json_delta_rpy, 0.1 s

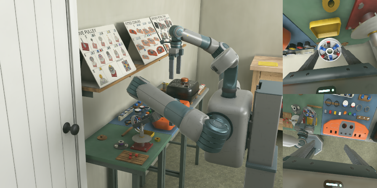R 432 -404 1154, 0 0 -100, 0 -100 0, 128. L 583 -204 886, 84 0 -54, 0 100 0, 94. Camera -115 1371 1632, 38 -87 -31, -92 -40 0

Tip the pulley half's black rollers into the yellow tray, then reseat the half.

{"left": {"position": {"x": -0.1, "y": 0.0, "z": -0.2}, "rotation": {"roll": 0.1, "pitch": -0.8, "yaw": 0.0}, "grip": 0.66}}
